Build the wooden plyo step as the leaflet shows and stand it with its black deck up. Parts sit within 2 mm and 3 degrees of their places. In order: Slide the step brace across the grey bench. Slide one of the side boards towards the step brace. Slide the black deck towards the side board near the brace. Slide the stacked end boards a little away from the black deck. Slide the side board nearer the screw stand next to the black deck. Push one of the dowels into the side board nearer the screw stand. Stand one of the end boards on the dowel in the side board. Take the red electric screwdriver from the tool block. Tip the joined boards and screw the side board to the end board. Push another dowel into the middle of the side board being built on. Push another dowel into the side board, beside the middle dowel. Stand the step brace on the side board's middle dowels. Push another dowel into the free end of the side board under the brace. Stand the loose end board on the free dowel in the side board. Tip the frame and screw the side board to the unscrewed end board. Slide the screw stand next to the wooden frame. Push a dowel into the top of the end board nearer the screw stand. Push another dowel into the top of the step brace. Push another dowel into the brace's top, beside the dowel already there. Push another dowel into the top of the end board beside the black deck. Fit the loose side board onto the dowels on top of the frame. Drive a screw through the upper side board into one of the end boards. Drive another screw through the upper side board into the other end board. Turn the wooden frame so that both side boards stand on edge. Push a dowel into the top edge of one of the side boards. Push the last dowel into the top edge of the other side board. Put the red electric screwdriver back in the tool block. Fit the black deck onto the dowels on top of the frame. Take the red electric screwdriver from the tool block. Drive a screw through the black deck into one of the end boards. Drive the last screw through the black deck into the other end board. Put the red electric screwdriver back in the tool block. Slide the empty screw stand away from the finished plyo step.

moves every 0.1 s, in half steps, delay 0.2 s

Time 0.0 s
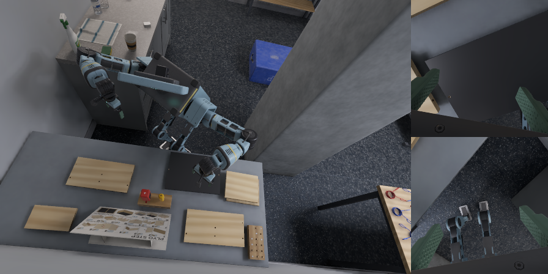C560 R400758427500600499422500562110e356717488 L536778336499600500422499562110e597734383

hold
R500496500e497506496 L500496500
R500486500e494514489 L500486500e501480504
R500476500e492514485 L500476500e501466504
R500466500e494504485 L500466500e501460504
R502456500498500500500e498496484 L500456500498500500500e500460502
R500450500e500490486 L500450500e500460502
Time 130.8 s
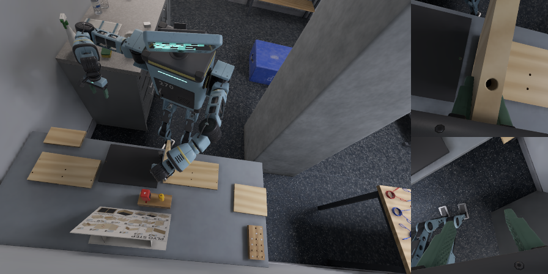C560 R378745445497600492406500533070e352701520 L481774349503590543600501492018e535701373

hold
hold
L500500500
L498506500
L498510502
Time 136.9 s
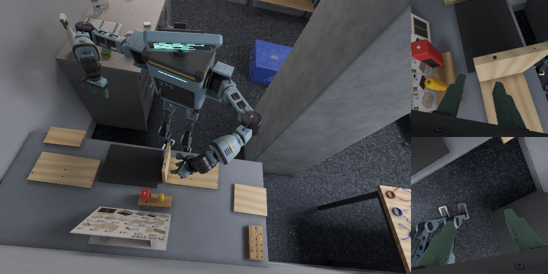C560 R378745445497600492406500533070e352700521 L496744338438578509536518592040e590686383

L529476494504446513500e553490538
L531478495504446511500e549500536
L533478495504444511500e547510535
L533478495504444513500e540510532
L531474493504446513500e534508529
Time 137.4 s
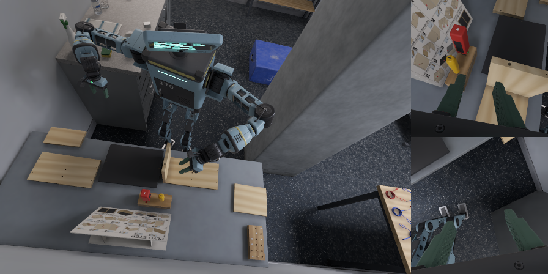C560 R378745445497600492406500533070e352701520 L504738336434572478484515598040e605685393

L533480493504446511500e525512522
L533478493504446511500
L535478495504446511500
L533478495502452510500
L529482496502458510500
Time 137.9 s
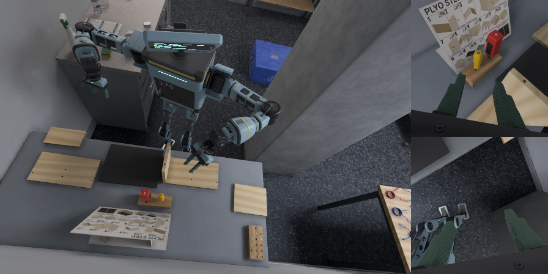C560 R378745445497600492406500533070e352700520 L513731335445566449437507577040e612687400

L525486498503464509500
L521488497501468506500
L512494498501480504500
hold
hold
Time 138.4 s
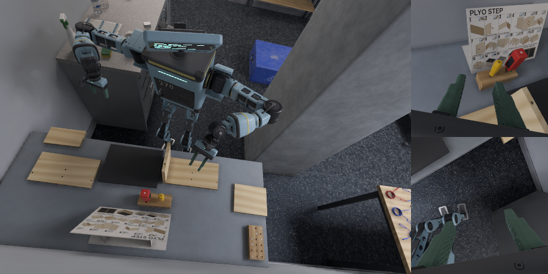C560 R378745445497600492406500533070e352700520 L520727334460564434415501552040e613688401

L500500500
hold
B502502504
B509507517
B519514534
B527521549
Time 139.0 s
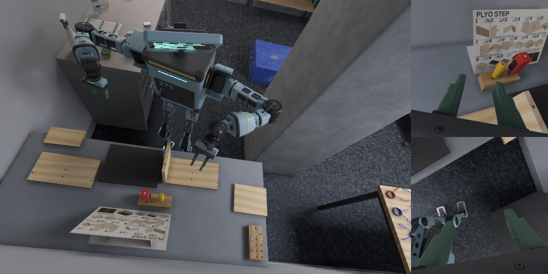C560 R379745442497600491405500531070e352700516 L524726334463564432412500548040e615688401

B532526558
B532526558
B527522551
B519516537
B509507518
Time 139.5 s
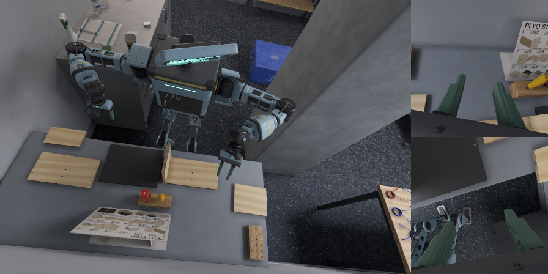C560 R398745399499600492401500511070e356701467 L562727322477564427404499529040e637688409

hold
hold
hold
hold
hold
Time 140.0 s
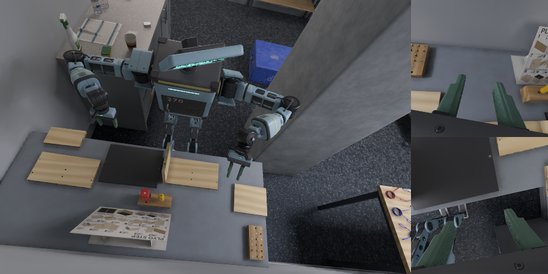C560 R401745394499600491400500508070e357700461 L567726323480564426403500526040e640688411

hold
hold
R512502481500510500503
R530502456501522498500
R542502438501532498500
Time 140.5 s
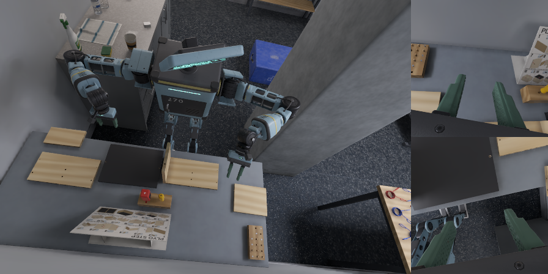C560 R402745393499600491401500511070e357701458 L567727323480564426403500526040e640688410

R547504431503538499500
R552504424501542498500
R556504420501544498500
R559504419501544498500
R557504418501544498500e546508402
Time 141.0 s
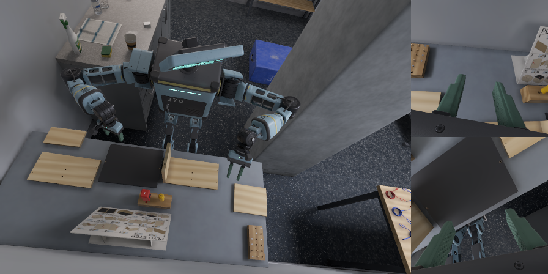C560 R416746373498600494411501546073e363708428 L567727323480564426403500526040e640688410

R557504418501544498500
R556504420501544498500
R557504418501544498500
R557504418501544498500
R557504418501544498500
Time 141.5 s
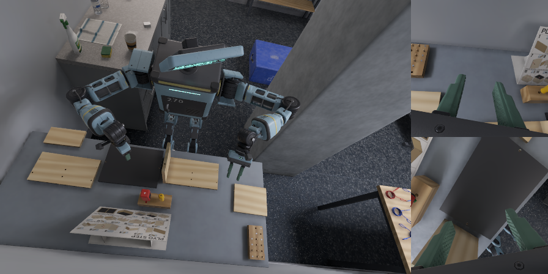C560 R432747350498600497438501579073e378710403 L567727323480564426403500526040e640688410

R557504418499544497500
R557504418499544497500
R558504416501544498500
R558506416501544498500
R554510419499542497500
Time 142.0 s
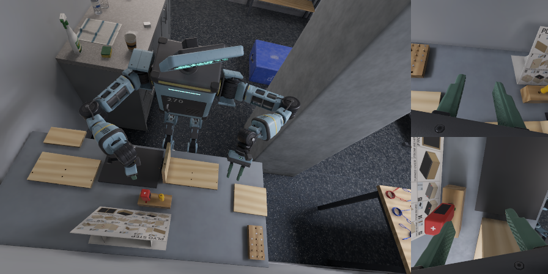C560 R446748329499600499472500596073e395710388 L567727323480564426403500526040e640688410

R545528430499536497500
R536546446498528499500
R520552469498516499500
R506546487498506499500
R499526497
